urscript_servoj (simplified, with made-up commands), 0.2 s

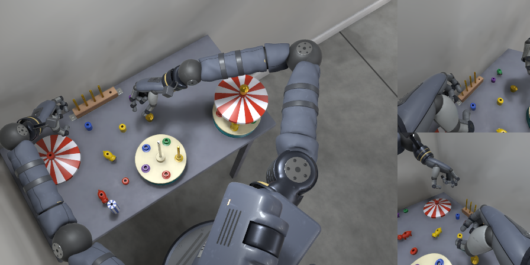R joints 93 64 -106 110 88 -27 44, 541 -173 991, -7 55 -83, 98 19 4, 7, tips 15 31 125, 15 63 126, 7 44 74, -10 41 66, -21 39 59. L joints 70 3 -38 39 74 -74 -15, 685 -12 988, -31 -33 -89, -73 68 0, 25, tips 16 -19 107, 17 -75 107, 6 -43 74, -10 -40 66, -21 -39 59. Torso joints 709. Base. Camera 104 154 2216, 19 -30 -94, -77 -63 4
right: servoj([1.6250, 1.1209, -1.8558, 1.9128, 1.5351, -0.4656, 0.7749])
right: rq_move(235)
right: set_thumb([0.015, 0.031, 0.125])
right: set_index([0.015, 0.063, 0.126])
right: set_middle([0.007, 0.044, 0.074])
right: set_ring([-0.010, 0.041, 0.066])
right: set_little([-0.021, 0.039, 0.059])
left: servoj([1.2249, 0.0529, -0.6689, 0.6730, 1.2834, -1.2905, -0.2611])
left: rq_move(188)
left: set_thumb([0.016, -0.019, 0.107])
left: set_index([0.017, -0.075, 0.107])
left: set_middle([0.006, -0.043, 0.074])
left: set_ring([-0.010, -0.040, 0.066])
left: set_little([-0.021, -0.039, 0.059])
set_torso([0.709])
set_base([0.000, 0.000, 0.0000])

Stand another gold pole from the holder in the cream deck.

right: servoj([1.6495, 1.0391, -1.8949, 1.8541, 1.2590, -0.4684, 1.1612])
left: servoj([1.2266, 0.0528, -0.6683, 0.6719, 1.2842, -1.2920, -0.2610])
left: rq_move(189)
left: set_thumb([0.016, -0.020, 0.107])
left: set_index([0.017, -0.074, 0.107])
left: set_middle([0.006, -0.044, 0.074])
set_torso([0.708])
